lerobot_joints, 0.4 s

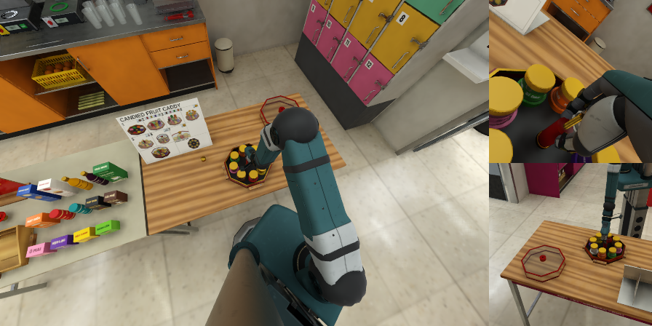R joints -60 58 114 -29 7, 304 452 81, -6 4 -100, 59 81 0, 10, tips 10 28 125, 19 62 125, 6 45 70. Torso joints 819. Base. Head 40 66. Camera -14 212 927, 31 26 -91, 64 -77 0
{"j1.pos": -59.5, "j2.pos": 57.5, "j3.pos": 113.7, "j4.pos": -28.6, "j5.pos": 6.9, "grip.pos": 10, "thumb_x.pos": 9.8, "thumb_y.pos": 28.4, "thumb_z.pos": 124.9, "index_x.pos": 19.4, "index_y.pos": 61.7, "index_z.pos": 125.1, "middle_x.pos": 6.5, "middle_y.pos": 45.0, "middle_z.pos": 70.1, "t1.pos": 818.5, "forward.pos": 0.0, "left.pos": 0.0, "turn_left.pos": 0.0, "pan.pos": 40.1, "tilt.pos": 65.9}

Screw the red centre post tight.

{"j1.pos": -59.5, "j2.pos": 57.5, "j3.pos": 113.7, "j4.pos": -28.5, "j5.pos": 6.9, "grip.pos": 14, "thumb_x.pos": 16.9, "thumb_y.pos": 25.8, "thumb_z.pos": 123.8, "index_x.pos": 14.6, "index_y.pos": 66.4, "index_z.pos": 124.9, "middle_x.pos": 6.5, "middle_y.pos": 45.0, "middle_z.pos": 69.3, "t1.pos": 818.6, "forward.pos": 0.0, "left.pos": 0.0, "turn_left.pos": 0.0, "pan.pos": 40.0, "tilt.pos": 65.9}
